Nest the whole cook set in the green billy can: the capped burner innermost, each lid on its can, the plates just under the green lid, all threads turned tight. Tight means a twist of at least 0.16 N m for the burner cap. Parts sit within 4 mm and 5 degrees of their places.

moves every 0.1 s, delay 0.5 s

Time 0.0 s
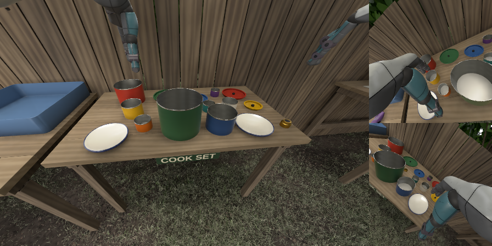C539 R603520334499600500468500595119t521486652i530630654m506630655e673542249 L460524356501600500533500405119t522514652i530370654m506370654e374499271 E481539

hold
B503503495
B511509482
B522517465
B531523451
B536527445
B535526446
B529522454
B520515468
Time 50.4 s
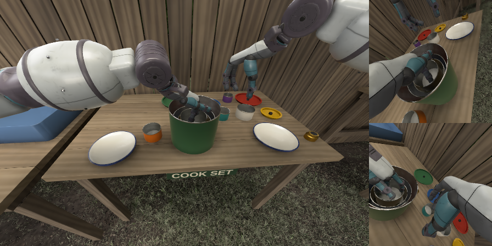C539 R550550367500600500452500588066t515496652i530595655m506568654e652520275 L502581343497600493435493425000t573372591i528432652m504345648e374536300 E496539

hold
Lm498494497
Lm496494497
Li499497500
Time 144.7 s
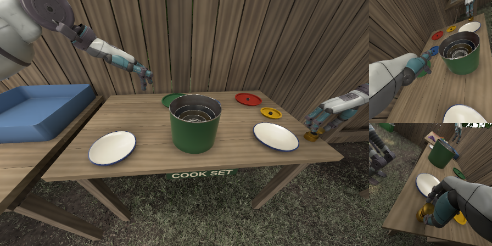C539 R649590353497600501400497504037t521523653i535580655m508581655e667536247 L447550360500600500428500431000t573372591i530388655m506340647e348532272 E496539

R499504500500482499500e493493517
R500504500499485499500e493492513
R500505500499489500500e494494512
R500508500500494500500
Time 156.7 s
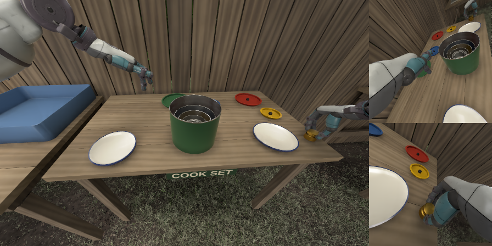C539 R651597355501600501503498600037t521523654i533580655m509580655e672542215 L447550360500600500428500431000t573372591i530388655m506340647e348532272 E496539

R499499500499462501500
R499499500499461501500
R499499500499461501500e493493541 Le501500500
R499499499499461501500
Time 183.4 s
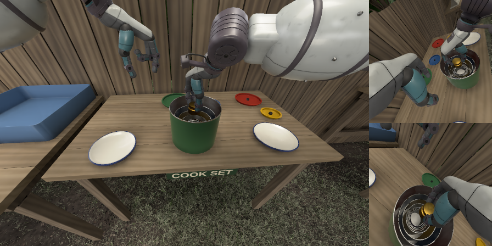C539 R508566358499600502471498596037t521523653i534580654m509580654e629513300 L465532361500600500427500431040t521484653i522401655m509446593e359520284 E496539

R500516497e501509501
R501510498e501506500
hold
R500500500
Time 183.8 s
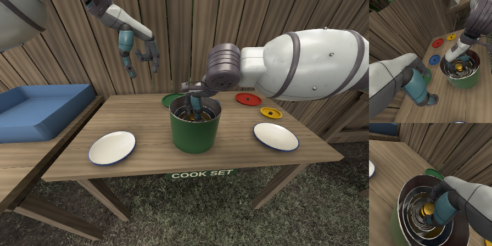C539 R509579358499600503471497596037t521523653i534580654m509580654e630520301 L465532361500600500427500431040t521484653i522401655m509446593e359520283 E496539

hold
hold
R500500500t502520496i498490497m500492497
Rt500507499i499496499m500497499
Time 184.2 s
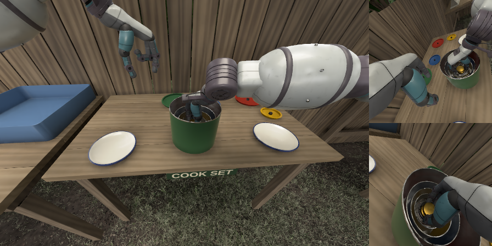C539 R509584357499600502471497596037t521523653i534580654m509580654e630522301 L465532361500600500427500431040t521484653i522401655m509446593e359520283 E496539

Rt500499500i500501500m500501500
hold
Ri500501500m500501500
Rt501500500i500501500m500501500
Rt500498500i500503500m500503500
Rt500496500i500504500m500504500
Rt500499500i500506500m500506500
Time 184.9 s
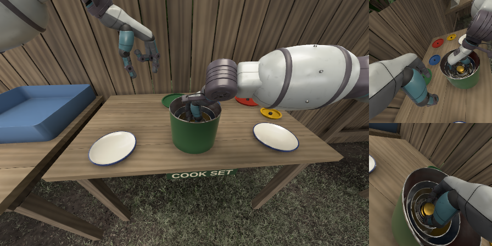C539 R509584357499600502471497596041t521520654i534581655m509581655e630522301 L465532361500600500427500431040t521484653i522401655m509446593e359520284 E496539

Rt500503500i500505500m500506500
Rt500506500m500504500
Rt500506500
Rt500505500
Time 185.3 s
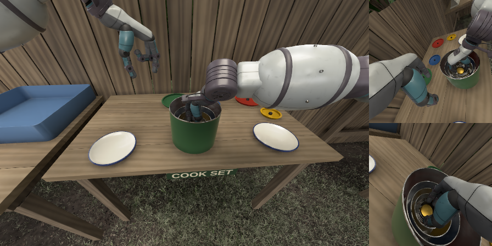C539 R509584357499600502471497596045t521519654i534584655m509584655e630522302 L465532361500600500427500431040t521484653i522401655m509446593e359520284 E496539

hold
hold
R500490500
R500479500
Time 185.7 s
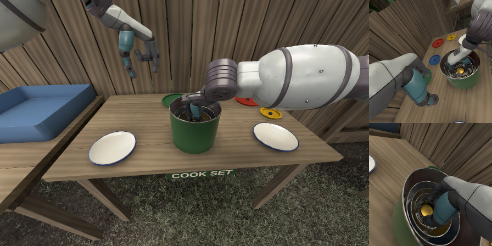C539 R509584357499600502471497596046t521523654i534589655m509590655e630522301 L465532361500600500427500431040t521484653i522401655m509446593e359520284 E496539

R500466500
R500457500e499481496
R500454500e499482496
R500459500e498484497
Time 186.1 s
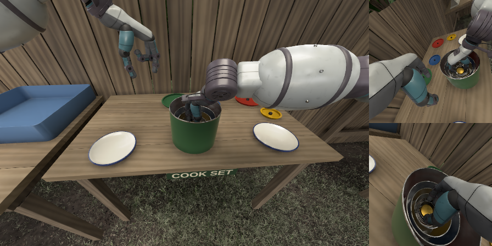C539 R509583357499600502471497596044t522526654i534589655m509590655e630521301 L465533361500600500427500431040t521484653i522401655m509446593e359520284 E496539

R500469501
R500481500
R500490500
R500495501
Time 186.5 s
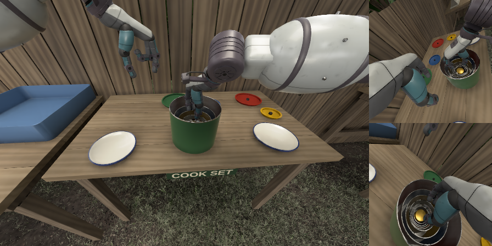C539 R509565357499600503471497596044t522526654i534589655m509590655e630513300 L465532361500600500427500431040t521484653i522401655m509446593e359520284 E496539

R500498501
R500499500
hold
hold
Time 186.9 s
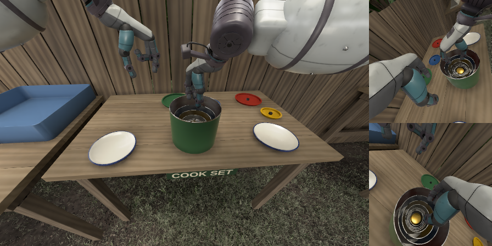C539 R509555357499600502471497596044t522526654i534589655m509590655e629509299 L465532361500600500427500431040t521484653i522401655m509446593e359520284 E496539

Ri500501500
Rt500496501i499506502m500495497
Rt500484502i496518503m498479484
Rt500472501i495531501m499468463
Rt501470499i493531497m500471452
Rt500476496i493521495m502486460
Ri493509497m501496479
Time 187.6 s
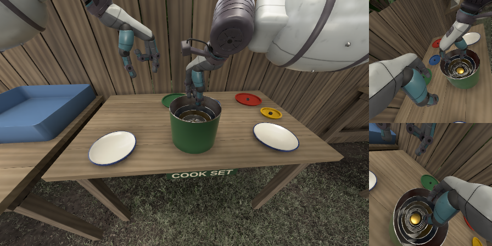C539 R509555357499600502471497596044t522526654i534590655m509590655e629508298 L465532361500600500427500431040t521484653i522401655m509446593e359519284 E496539

Rm500498492
Rm500500495
Rm500501496
hold
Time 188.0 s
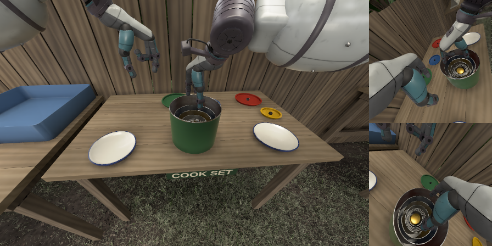C539 R509555357499600502471497596073t522496654i527624655m508555610e629508298 L465532361500600500427500431040t521484653i522401655m509446593e359519284 E496539

hold
hold
hold
hold
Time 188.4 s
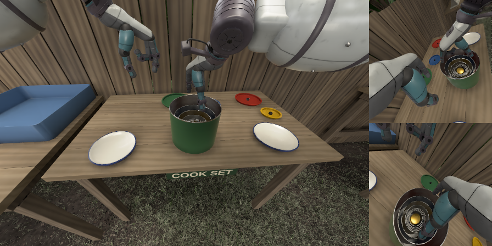C539 R509555357499600502471497596084t521487652i522629653m508553595e629508298 L465532361500600500427500431040t521484653i522401655m509446593e359520284 E496539

R509500504t500506502i500492502
R520500508t500510502i500489502
R534500513t500512501i500487501e523510482
R544500516t500511500i500489500e528514477
R549502519500499500500t500509499i500490500e528515475
R550505520t500509500i500490500e525513475
R550510520t500510500i500489494e524515475
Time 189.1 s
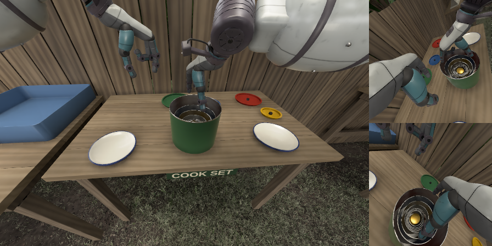C539 R512555358499600502471498596080t521489653i522625654m508554593e632509296 L465532361500600500427500431040t521484653i522401655m509446593e359520284 E496539

R549515519t500509496i501489488e522516476
R549518519t501510490i502490484e518517479
R548519519500499500500t502510485i503491487e517515479
R548521519t502507487i502491492e515513480
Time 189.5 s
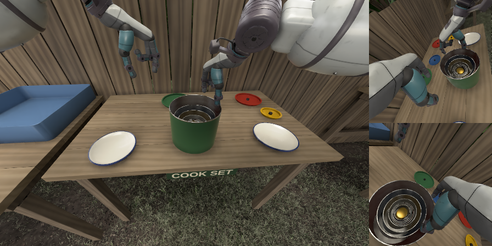C539 R530555366499600502470497595058t521504653i522610655m508554593e644515286 L465532361500600500427500431040t521484653i522401655m509446593e358520284 E496539

R548520519t501506489i501491497e513513482
R548521518t501507494i501494499e511513484
R548520519500500499500t500509497i500496500e509511486
R547521519t500503501i500499500e507509489
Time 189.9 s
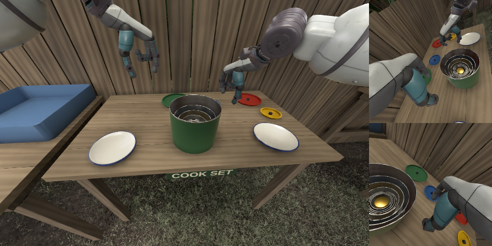C539 R552562374499600502470498595037t522517647i523594640m508554593e652522276 L465532361500600500427500431040t521484653i522401655m509446593e359520284 E496539

R547520519500500500500t500502500i501494498m500500497e506509490
R548520519t500497499i500499500m500500499e505508492
R549521518500500500500t500501499m500500501e504508493
R548520518t500504499m500500502e503508495
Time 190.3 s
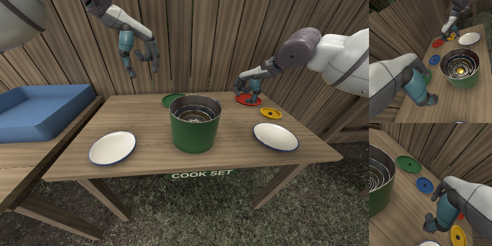C539 R573571382499600502469498595023t524526634i525584635m508554593e657527269 L465532361500600500427500431040t521484653i522401655m509446593e359520284 E496539

R547520519500499499500t500505500m500500501e500507501
R548521519t500502499i500498499e499506503
R547520519t500506498i501493498m500500497e498506505
R544520517t500501500i500500501m500501500e498507505
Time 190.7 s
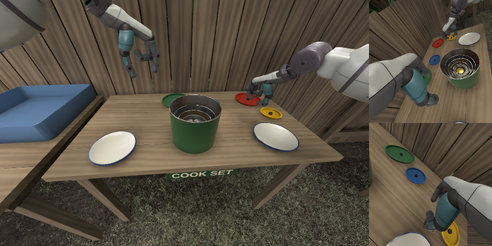C539 R594580390499600501469499595019t524528634i526581634m508554592e660531265 L465532361500600500427500431040t521484653i522401655m509446593e359519284 E496539

R539521515t500501501i500503501m500500501
R528518511
R515513506500500500500e497496506
R506509502e498495504
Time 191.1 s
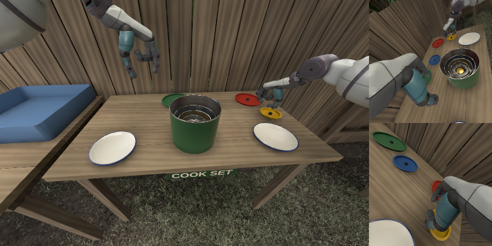C539 R615589398500600500468500595015t524532633i526582635m508554593e659534266 L465533361500600500427500431040t521484653i522401655m509446593e359520284 E496539

R502504501e499498502
Re500501501
R501500501
hold
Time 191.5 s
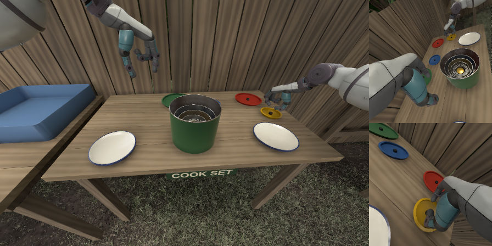C539 R629597404499600500468500595014t524534633i526583635m508554593e658535268 L465532361500600500427500431040t521484653i522401655m509446593e358519283 E496539

hold
hold
hold
R500508500500500499500
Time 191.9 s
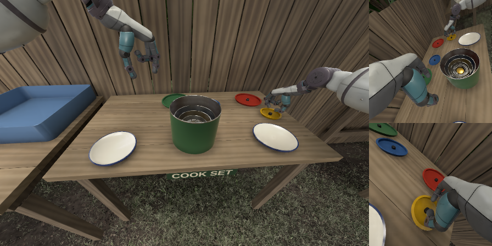C539 R630599405499600500467500595014t524534634i526583635m508554593e658535269 L465533362500600500427500431040t521484653i522401655m509446593e359520284 E496539

R500516501
R500518501
R500514501
R501511500
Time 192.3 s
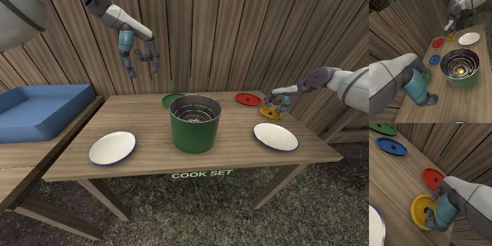C539 R631599405500600500468500595014t524534634i526583635m508554593e658535269 L465532361500600500427500431040t521484653i522401655m509446593e359520284 E496539

R500508500
R500504500
hold
hold
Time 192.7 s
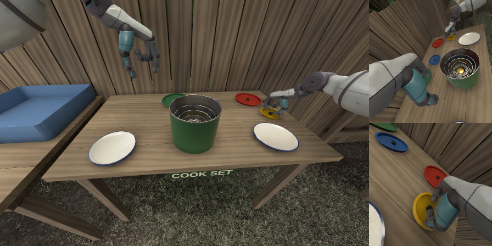C539 R630606405500600500467500595014t524534634i526583635m508554593e657536269 L465532361500600500427500431040t521484653i522401655m509446593e359520284 E496539

Rt500502500i500499501
Rt500505500i500496501
hold
Ri500495500
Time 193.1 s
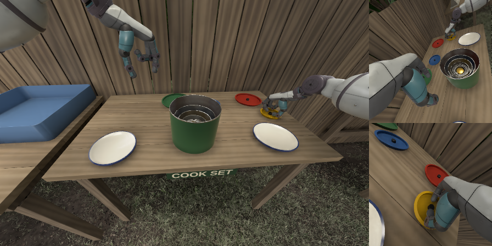C539 R631607405500600501468499595014t524534633i526583635m508554593e658537270 L465532361500600500427500431040t521484653i522401655m509446593e359520284 E496539

Ri501494500
Rt500496500i501494500
Rt500496500i501494500
Ri500494500
Ri500494499
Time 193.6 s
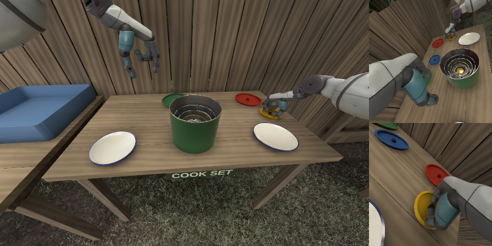C539 R631607405500600500467500595008t524538633i526578636m508554593e657536270 L465532361500600500427500431040t521484653i522401655m509446593e359520284 E496539

R501502499t500502500i500498499m500500499
Rt501504499i501498498m500500497
Rt501506499i501497498m500500496
Ri501495497m500500496
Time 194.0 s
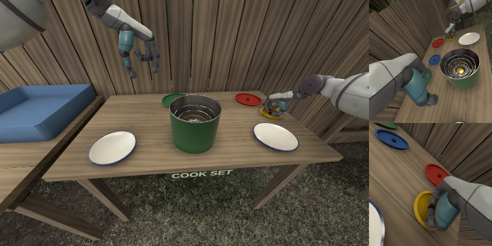C539 R631607405501600500467500595006t524536633i527571636m508554593e657536270 L465532361500600500427500431040t521484653i522401655m509446593e359520284 E496539

Rt500505498i501494497m500500496
hold
R500500500t500506498i501493497m500500496
R499492500
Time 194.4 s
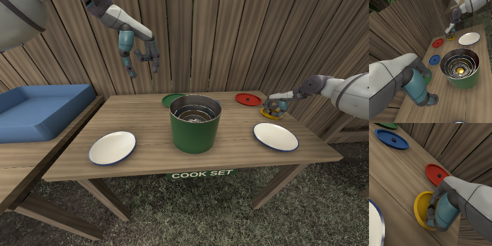C539 R631608405500600500467500595006t524537633i527571636m509554591e657537270 L465532361500600500427500431040t521484653i522401655m509446593e359520284 E496539

R496482499t500507498i501492496m500500496
R486472495t501506498i501494496m500500496
R474468489t501505498i501495497e504493492
R463470485t501506498i501494497m500501497e504493492
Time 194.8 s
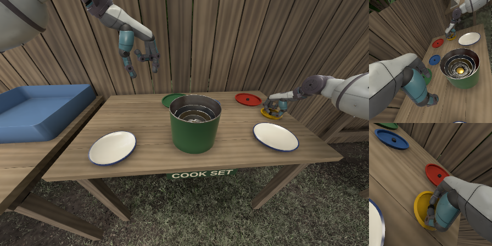C539 R631607405500600500467500595005t524537633i527571636m509554586e657537270 L465532361500600500427500431040t521484653i522401655m509446593e359520284 E496539

R457475483i501493496e503493494
R455477483t501508497i502492496m500501498e502493495
R455478482t501509496i502491495
R454477482t501510496i502490494
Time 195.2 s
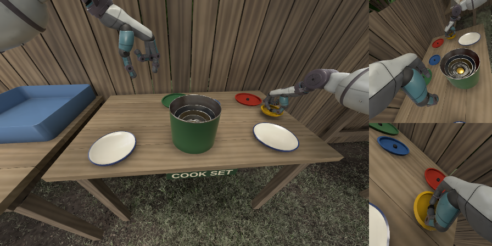C539 R625597403500600500468500595005t524537633i527571636m509554581e659534267 L465532361500600500427500431040t521484653i522401655m509446593e359520284 E496539

R454478482
R455478483
R455478483e497493505
R455478482e495494508
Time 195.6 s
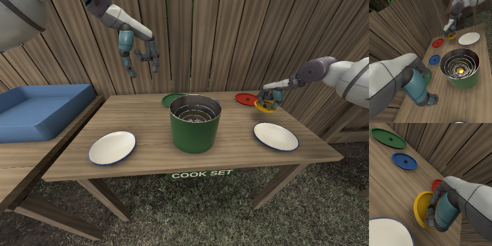C539 R606587395501600501468500595006t524537633i527571636m509556579e660530265 L465532361500600500427500431040t521484653i522401655m509446593e359520284 E496539

R455479482e493492511
R454477483
R454477482
R454478482
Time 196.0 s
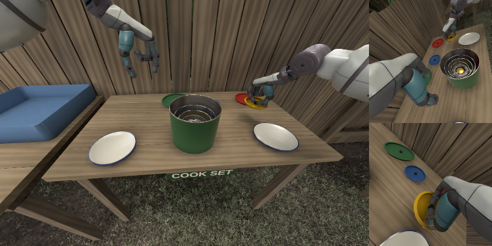C539 R586577387501600501468500595006t524537633i527571636m509556579e658526267 L465532361500600500427500431040t521484653i522401655m509446593e359520284 E496539

R455478482e488488516
R454482482
R453487482
R451492481
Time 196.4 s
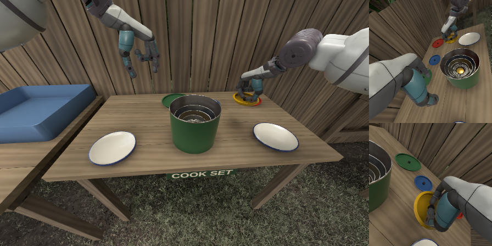C539 R566567380501600500468500595006t524537633i527571636m509556579e655521272 L465533361500600500427500431040t521484653i522401655m509446593e359520284 E496539

R451497480e479489523
R451499481e478491524
R451500481499499501500e475488524
R454500482e476488522
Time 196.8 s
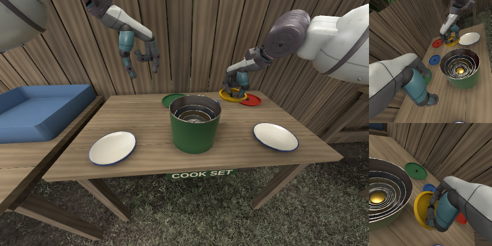C539 R546560372501600500468500595006t524537633i527571636m509556579e648515279 L465533362500600500427500431040t521484653i522401655m509446593e359520284 E496539

R460501484e478492520
R472502489
R483502493
R492501496t500509496i502491495
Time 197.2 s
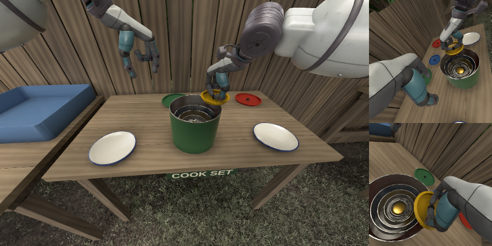C539 R524559363500600500467500595006t524537633i527571636m509556579e639510290 L465532361500600500427500431040t521484653i522401655m509446593e359520284 E496539

R496500498t500506498i501494497m500500499
R498500499t500505498
hold
R499500500
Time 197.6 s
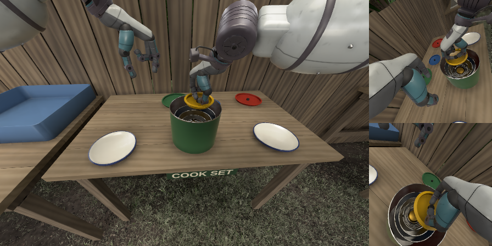C539 R511559358500600500467500594006t524537633i527571636m509556579e631506296 L465532361500600500427500431040t521484653i522401655m509446593e359519284 E496539

hold
R500500500
hold
R500502500
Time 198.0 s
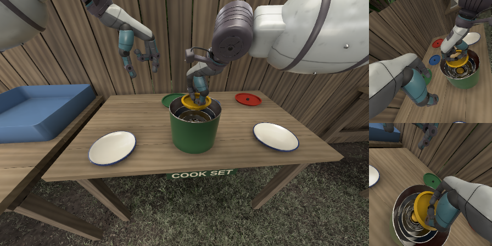C539 R510559358500600500467500594006t524537633i527571636m509556578e630506297 L465532361500600500427500431040t521484653i522401655m509446593e359519284 E496539

R499510502500501500500
R498520504
R498533504e498516507
R499542502e500521507
R500540500e501519505
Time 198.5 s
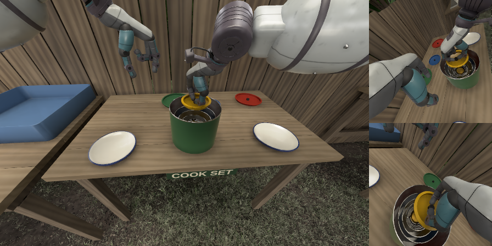C539 R510560358500600500467500594006t524537633i527571636m509556578e630506297 L465532361500600500427500431040t521484653i522401655m509446593e359520284 E496539

R501530499m500500501e501514503
R500521498e502512502
R499514499e500507502
R500513500
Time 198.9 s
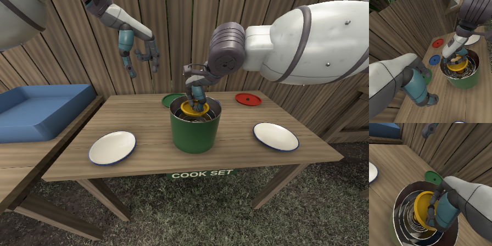C539 R509573359500600499468501595006t524537633i527571636m509556578e629512300 L465532361500600500427500431040t521484653i522401655m509446593e359520284 E496539

R500511501
R501510500
R500505500
R500502500
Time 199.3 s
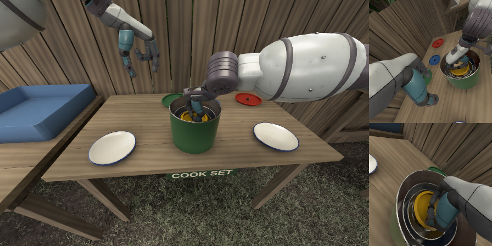C539 R509584359500600500468500595006t524537633i527571636m509556579e629517301 L465532361500600500427500431040t521484653i522401655m509446593e359520284 E496539

hold
R500501500
hold
hold
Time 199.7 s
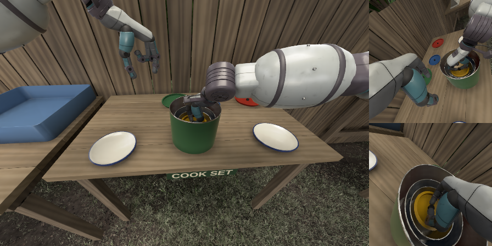C539 R509588359500600500468500595006t524537633i527571636m509556579e629519301 L465533362500600500427500431040t521484653i522401655m509446593e359520284 E496539

Rt500503499i501497498
Rt500500501i500499500
Rt500499500i500501500
hold
Rt500498500i500502500
R500501500t500498500
Rt500494501i499505500m500500501
Rt500494501i499508499m500499506
Rt500494500i499508499m500498509
Ri499508500m500498509
Rt501500500i499504500m500500509
Rt501503500i500502500
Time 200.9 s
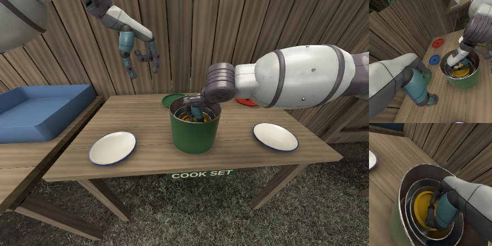C539 R509588359500600500468500595009t524535633i527573636m509556579e629519302 L465533362500600500427500431040t521484653i522401655m509446593e359520284 E496539

Rt500504501i500501501
Rt500505500
Rt500502499i500498500m500500499
R500497501t501505498i501495498m500500496
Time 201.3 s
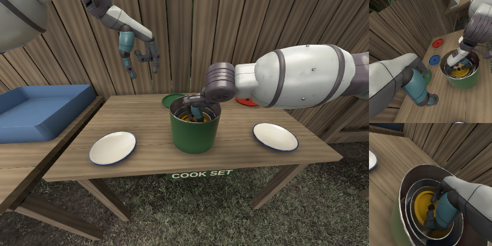C539 R509588359500600500468500595016t524530633i526580635m509553589e629519302 L465533362500600500427500431040t521484653i522401655m509446593e359520284 E496539

R500488501t501506498i501494498
R500474501t500501501i500502501m500500501e500489497
R500460500m500500503e501484495
R500454499e500479494
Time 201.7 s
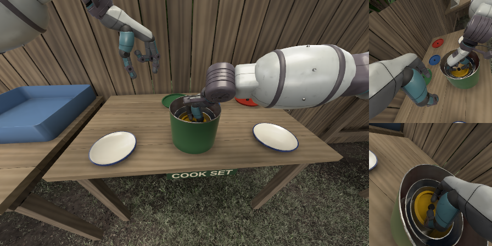C539 R509588359500600500468500595013t524534634i526580635m509554593e629519302 L465533362500600500427500431040t521484653i522401655m509446593e359520284 E496539

R499454500e499480495
R500464500
R500477501
R500490501
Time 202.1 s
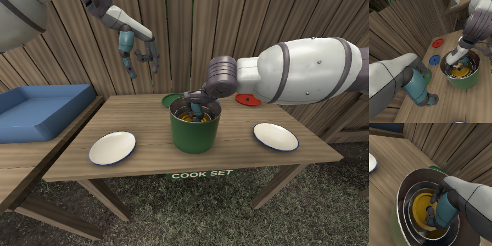C539 R509579359500600500468500595008t525538633i527578634m509554591e629514300 L465532361500600500427500431040t521484653i522401655m509446593e359520284 E496539

hold
hold
R500497500
R500495501
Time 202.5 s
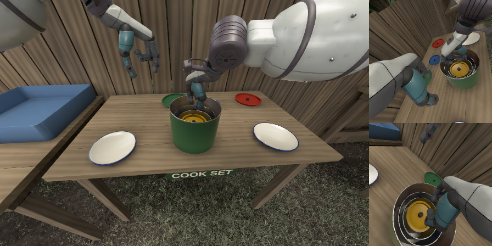C539 R509562359500600500468500595011t524536634i526580635m509554593e629507298 L465532361500600500427500431040t521484653i522401655m509446593e359520284 E496539

R500495501
R500497500
hold
R500499500
